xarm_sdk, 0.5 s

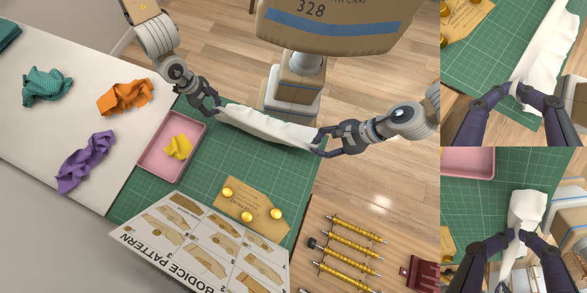R 341 -281 909, -10 40 -91, -98 9 15, 0, tips 0 -4 146, 0 7 147. L 404 44 906, 4 -52 -85, -93 -33 15, 0, tips 0 6 146, 0 -5 148. Base. Camera 674 -141 1522, -32 -15 -94, -24 97 -7
right.set_servo_cartesian([341.4, -280.9, 909.0, 170.7, 22.6, -98.9])
right.set_gripper_position(0)
right.move_thumb(0.0, -3.8, 146.3)
right.move_index(0.0, 7.0, 147.4)
left.set_servo_cartesian([404.4, 44.0, 906.2, 169.7, -30.0, -65.3])
left.set_gripper_position(0)
left.move_thumb(0.0, 5.7, 145.6)
left.move_index(0.0, -4.9, 147.9)
base.move(0.0, 0.0, 0.0)

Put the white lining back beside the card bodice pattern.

right.set_servo_cartesian([412.4, -296.8, 844.2, 174.0, 22.7, -101.8])
right.move_thumb(0.0, 23.2, 128.9)
right.move_index(0.0, -32.2, 119.9)
left.set_servo_cartesian([476.6, 31.5, 842.3, 167.6, -35.1, -55.7])
left.move_thumb(0.0, -19.2, 130.0)
left.move_index(0.0, 34.2, 119.3)
